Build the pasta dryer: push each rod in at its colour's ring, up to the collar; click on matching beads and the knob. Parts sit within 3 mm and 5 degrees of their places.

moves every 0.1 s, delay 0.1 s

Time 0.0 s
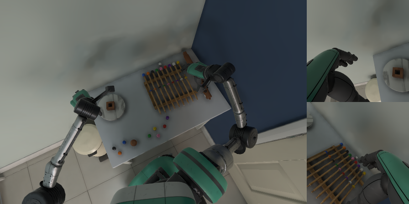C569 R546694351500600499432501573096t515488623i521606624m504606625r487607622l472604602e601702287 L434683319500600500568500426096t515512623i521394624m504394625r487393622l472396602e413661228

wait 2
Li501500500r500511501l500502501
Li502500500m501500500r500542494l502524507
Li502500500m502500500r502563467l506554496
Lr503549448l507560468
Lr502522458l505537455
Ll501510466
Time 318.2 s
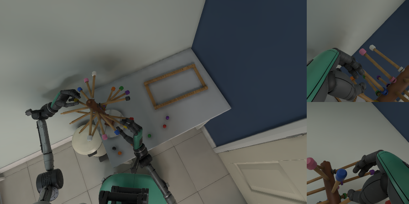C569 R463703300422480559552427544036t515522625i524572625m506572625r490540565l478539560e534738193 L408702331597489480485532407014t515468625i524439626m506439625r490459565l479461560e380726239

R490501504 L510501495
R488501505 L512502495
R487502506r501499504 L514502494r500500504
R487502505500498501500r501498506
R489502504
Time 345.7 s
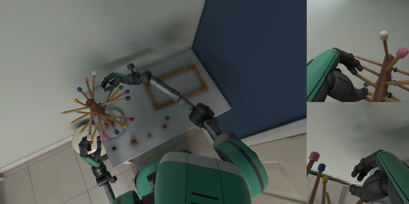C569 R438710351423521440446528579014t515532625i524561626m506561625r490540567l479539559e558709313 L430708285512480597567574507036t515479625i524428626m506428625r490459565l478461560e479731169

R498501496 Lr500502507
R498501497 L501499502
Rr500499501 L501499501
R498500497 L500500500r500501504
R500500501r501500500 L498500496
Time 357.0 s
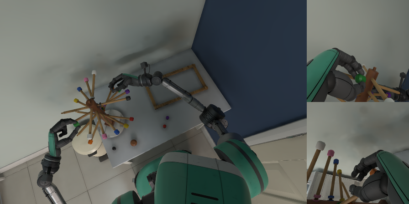C569 R452699345422507438444534575014t515532625i524561626m506561625r490540566l479539559e573714313 L420678292572518567552551431011t515465623i524440624m506440624r490457556l478458551e434719181

L477545473505489494500
L479546473505488494500t502484495e546520496
L484542478504489495500
L494530491503493497500
L502517502502496498500
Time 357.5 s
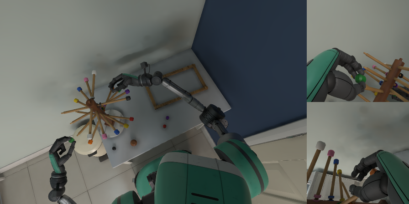C569 R452699345422507438444534575014t515532625i524561626m506561625r490540566l479539559e573714313 L409700280557505582570550448011t515465624i524440624m506440625r490457556l478458551e459731178

L504508505t502486495i498507498m500507497
hold
hold
Lt501487495
L501499501
L503499504499500501500
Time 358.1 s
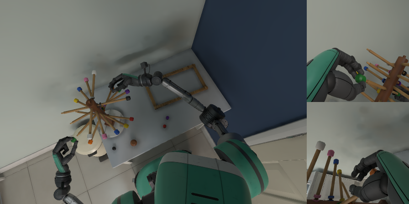C569 R452699345422507438444534575014t515532625i524561626m506561625r490540566l479539559e573714312 L410703281556503583571549450011t516465623i523439625m506440625r490457556l478458551e463733179

R500500500499500501500 L504499506t501484495i499509497m500508497
L505500507t501482494i499510497m500509496
L505500507
L505500507t501484494i498509497m500508496
L505499506t501486495i498508497m500507497
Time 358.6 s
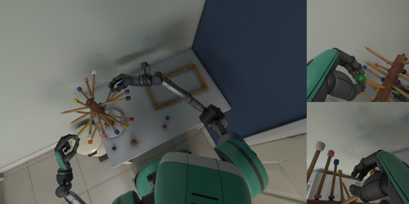C569 R452699345422506438443534575014t515532625i524561626m506561625r490540566l479539559e573714312 L412703284556504583571549450010t515465623i524440625m506440625r490457556l478458551e463734180

L503499504t501487495i498507497
Lt501487496
L501500500m500506497
Lt501484494i498508497m500508496
Lt501489496i499505498m500505498
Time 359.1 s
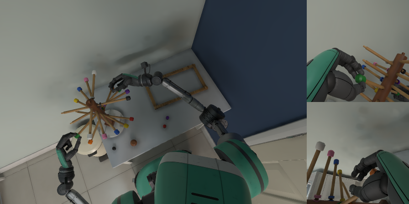C569 R452699345422506438443534575014t515532625i524561626m506561625r490540566l479539559e573714312 L413703286556504583571550450011t515466624i523440624m506440624r490457556l478458551e463734180

Lt500497499i500501500m500501500
Lt500501500i500499500m500499500
Rr499501501 Lt500502500i500499500m500499500
Lt500502500i500498500m500498500
Lt500502500i500498500m500497500
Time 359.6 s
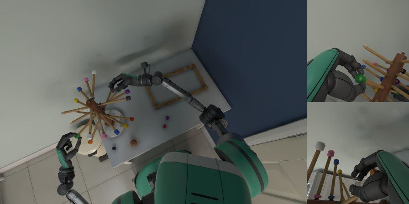C569 R452699345422506438443534575014t515532625i524561626m506561625r490540566l479539559e573714312 L413703286556505583571549450014t515468624i524438625m506438624r490457556l478458551e463734180

Lt500507500i500493500m500492500r500501502l500501501
Lt500509501i500492501m500491501r500504503l501503503
Li500493501r500501505l501502505
Lt500504500r500501504l500501503
Rr500499500 Lt500502500i500498500r499499505l500500502
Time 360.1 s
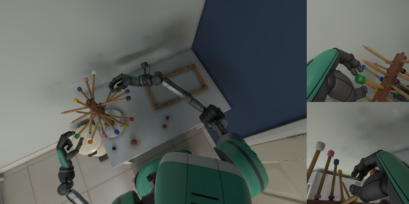C569 R452699345422506438443534575014t515532625i524561626m506561625r490541566l479539559e573714312 L413703286556504583571549450032t515476624i524430625m506429625r490460559l479461554e463734180

Ll500500502
R500499500500500499500 L501498501501498499500r500500503
R501497500502501498500r501500500 L504494504505494496500l501500502
R501495500503501498500 L508490507509490494500r500500502e526508507
R501496501502500499500 L510487508510488493500r500501501l500500502e528507506
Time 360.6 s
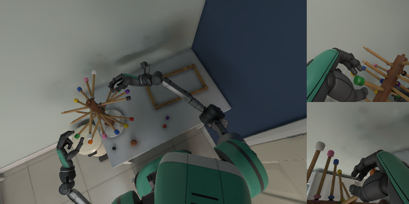C569 R452699345422508438444534576014t515532625i524561626m506561625r490540566l479539559e573713313 L414702287553501585574549454036t515478624i524428625m506428625r490459565l478461557e466735181

R500498500 L510489507509489493500r500501501l500500502e524505504
R498500497r499500500 L507494507506494495500e512502502
R496500495 L505498507502498498500e501500499
R495501493 L506500507e497499498
R494501491 L508501508r500500502e498500499
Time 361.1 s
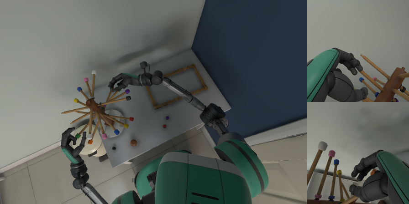C569 R452698345421510439445533576014t515532625i524561626m506561625r490540565l479539559e573713313 L417697291539486591584546472036t515478624i524428625m506428625r490460564l479461560e474737182

R492501488r500500503 L510500510r500500503e499500502
R491502487r500500504 L511501511r500500504e501502504
Rr500499506 Lr500501506e502502505
R491502488 L508500508r500502507
R493501491r500498507 L506500505r500502508
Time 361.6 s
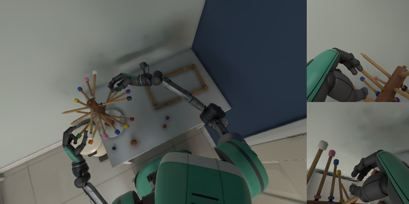C569 R451698345421511439445533577014t515532625i524561626m506561625r490541561l479539559e573713314 L418697292538487592584547472036t515478624i524428625m506428625r490458561l479461560e473736181

R495501493r500498508 L503500502r500502508
R496501495 L502499500r500501508
R497500496r500500507 L501498499
R498500497r500501507 L501499500r499500506
R498500497 L501499501
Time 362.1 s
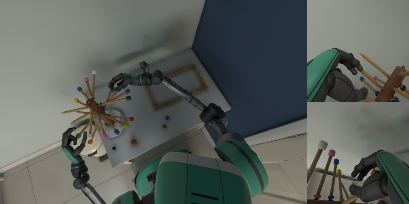C569 R451698345422511438444533576014t515532625i524561626m506561625r490539565l479539559e573712314 L417697291539487591584546471036t515478624i524428625m506428625r490460566l479461560e473736180

R498500497 L502499501
R498500498 L502499501r500500503
L501499500
R499500499r500500502 L500499499r501500502
R502500502 L497500495
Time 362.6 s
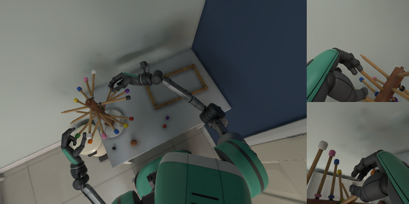C569 R452698345422510439445533576014t515532625i524561626m506561625r490540569l479539559e573713313 L417697290539486591584546471036t515478624i524428625m506428625r490460569l479461560e474736180

R507500508 L492500488r500501500
R512500516r500500499 L484500479r500500497
R514499518r500501497 L483500477
R509499511 L489500485
Rr500500498 Lr500499499
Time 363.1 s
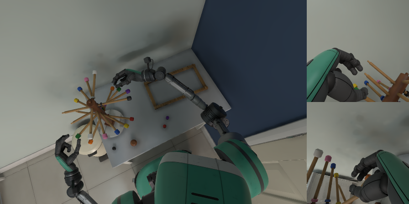C569 R456698351422510439444533576014t515532625i524561626m506561625r490541568l479539559e574712314 L411697282539486591584546471036t515478624i524428625m506428625r490460567l479461560e474735179

R500500500
Rr500499499 Lr500500499
hold
hold
hold
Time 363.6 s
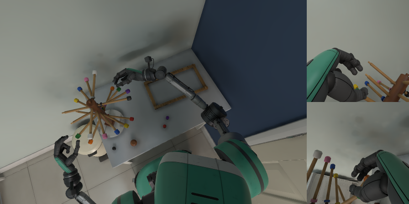C569 R457698351422509439444533576014t515532625i524561626m506561625r490540567l479539559e574712314 L411697281539486591584546471036t515478624i524428625m506428625r490460566l479461560e474735178

hold
hold
hold
hold
hold
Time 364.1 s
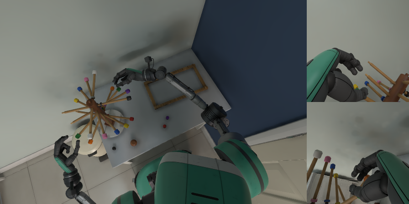C569 R456698351422509439444534576014t515532625i524561626m506561625r490540567l479539559e574712314 L411697281539486591584546471036t515478624i524428625m506428625r490460566l479461560e474735178

hold
hold
hold
hold
L509512486505506503500t500496500i500504500m500504500
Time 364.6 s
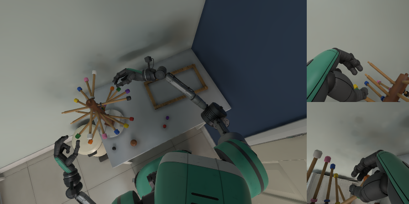C569 R456698351422509439444534576014t515532625i524561626m506561625r490540567l479539559e574712314 L411697281539486591584546471036t515478624i524428625m506428625r490460566l479461560e474735178

L520523471510512506500t501490498i499505499m500505498r500500499l500500499e523505509
L528528468511515507500t500499500i500502500m500502500r499500500l501500500e520503505
L533528472510517508500t501494499i500504499m500504499l500500499e511500500
L538527480507518509500t501483495i499509498m500509497r500499498l500500498
L542525488504519509500t500499500i500501500m500501500r501500500l501500500
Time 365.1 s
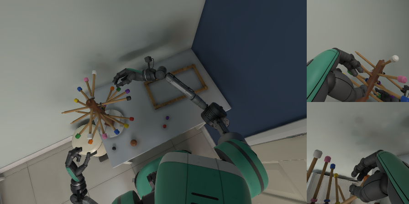C569 R457698351422509439444533576014t515532625i524561626m506561625r490540567l479539559e574712314 L424709268560478577570560462023t516471623i523433625m506434624r490460566l479461559e482736180

L545522495500518509500t499507502i501496501m500496502r500500501l500500501
L547520501497517510500t499512503
L548518507495516511500e496495489
L548517512494515511500e485490480
L547516515491514510500e480488477
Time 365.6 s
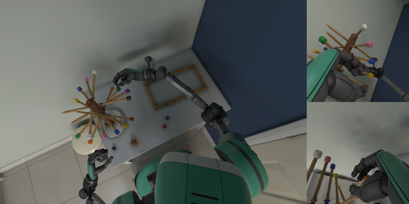C569 R457698351422509439444533576014t515532625i524561626m506561625r490540567l479539559e574712314 L449720267583492556545568443028t515474624i524432625m506432626r490460566l478461560e483735177

L547515517490512510500e484491484
L547515521489510510500
L547514524488509511500
L546513526487508511500
L544513527486507512500
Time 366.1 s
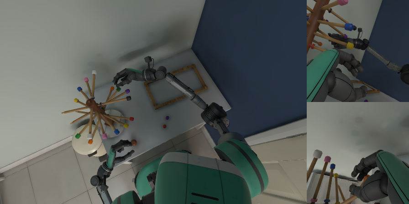C569 R457698351422509439444534576014t515532625i524561626m506561625r490540567l479539559e574712314 L474729278591517537520561423028t515475624i524432625m506432626r490460566l478461560e476731171

L543513529485506512500
L542512531484504513500
L541512533484502514500
L540512535483500514500
L539513536482498515500
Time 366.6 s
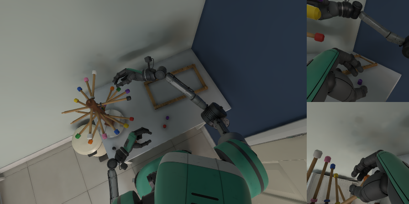C569 R456698351422510439444533576014t515532625i524561626m506561625r490540567l479539559e574712314 L496737293587545520501539408028t515475624i524432625m506432626r490460566l478461560e464733177

L536513537482496517500e495514547
L532511537483493518500e513516551
L528509537484490518500
L523507533486488519500e521509550
L518506529488486519500e511503548
